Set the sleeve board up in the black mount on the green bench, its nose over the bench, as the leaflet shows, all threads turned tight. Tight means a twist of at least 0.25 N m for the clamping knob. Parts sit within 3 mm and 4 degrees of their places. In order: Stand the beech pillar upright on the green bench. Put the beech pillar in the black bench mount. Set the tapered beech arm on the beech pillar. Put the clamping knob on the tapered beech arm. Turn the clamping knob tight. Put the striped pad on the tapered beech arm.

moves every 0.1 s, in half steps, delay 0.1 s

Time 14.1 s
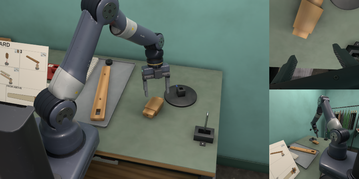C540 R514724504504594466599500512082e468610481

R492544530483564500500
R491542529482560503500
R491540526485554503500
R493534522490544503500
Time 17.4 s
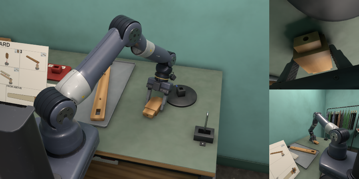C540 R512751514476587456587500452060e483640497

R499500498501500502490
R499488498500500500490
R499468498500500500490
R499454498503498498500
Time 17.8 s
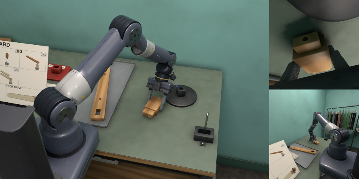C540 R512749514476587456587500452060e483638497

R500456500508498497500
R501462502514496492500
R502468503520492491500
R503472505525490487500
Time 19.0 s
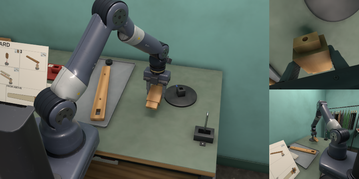C540 R514735517498600496594500466060e472612480

R500486507532488490500
R502486506532488490500
R500488507533488491500
R500488507534488493500
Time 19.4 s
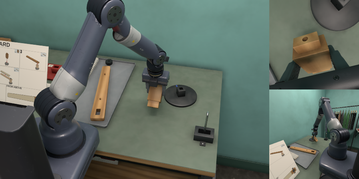C540 R514732519505598520597500474060e470608474

R500490507534488493500
R500490507534488493500
R499492506533488494500
R499492506534488493500
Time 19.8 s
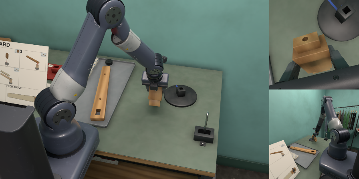C540 R514730521507589544598501483060e472607469

R499494508535488495500
R500494507537488496500
R500494507535488497500
R497498507535488497500
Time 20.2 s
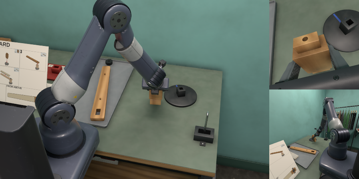C540 R514730522505575566600501491060e479610466

R497500507535488497500
R498504504532490497500
R500508503528492498500
R498514501519494499500
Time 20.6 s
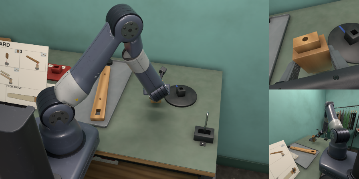C540 R514730523501557582600500499060e489618464

R498520501513494501500
R497518500
hold
R497500500
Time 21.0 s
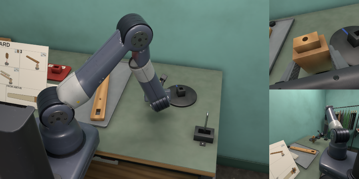C540 R514734524498550587600500502060e493624465

hold
R498498501502500499500
hold
R499498498
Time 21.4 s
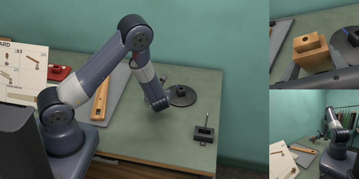C540 R514734524498549587600500502060e493624465

R499500498
R499504498
R500508500
R500508500
R499508498
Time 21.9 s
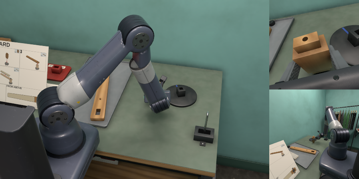C540 R514735524498549587600500502060e494625465

R497508500
R499498498
hold
hold
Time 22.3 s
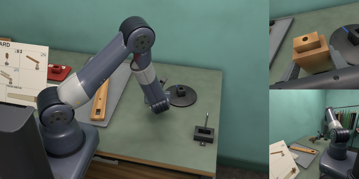C540 R514736524498549587600500502060e494625465

hold
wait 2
R500498500500500500525
hold
R497500500
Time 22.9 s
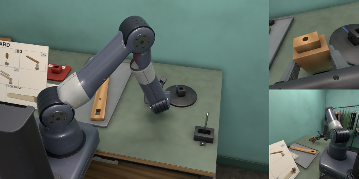C540 R514736524498549587600500502069e494625465

hold
hold
R500494490
R500486476
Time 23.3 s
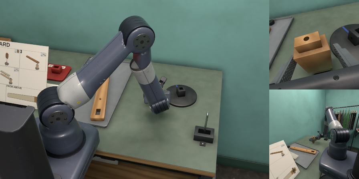C540 R514736524498549587600500502085e494625465

R500476458
R500468448
R499468444
R500470448
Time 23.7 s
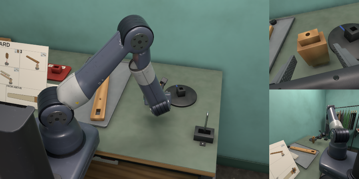C540 R514731514498549587600500502085e492620456

R500480466
hold
hold
hold
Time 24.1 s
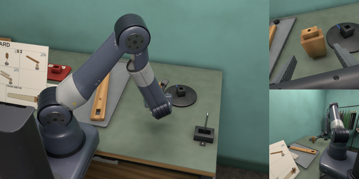C540 R514727508498549587600500502085e491617453

hold
hold
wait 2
R497486500493490500526
R494470499484478499500
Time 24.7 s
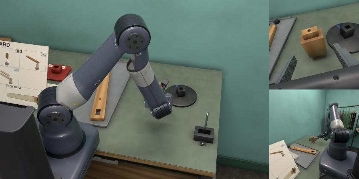C540 R514726508495551586600500505090e490616453

R492462499478464496500
R490460497471454494500
R490460497466448490500
R492456496464444484500
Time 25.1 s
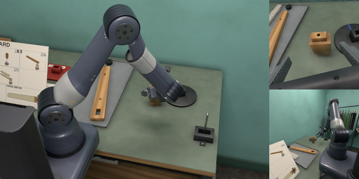C540 R512718508474568569593500536110e481609455

R493454497464442481500
R496456501468444479500
R497458507470442475500
R499460513472442471500
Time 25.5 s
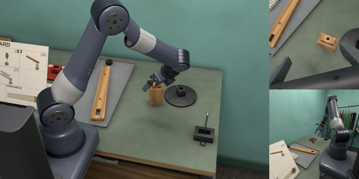C540 R512709508464586536570500572110e473604461

R500470524475442469500
R502484533481442467500
R505502538486442466500
R507518537488446466500
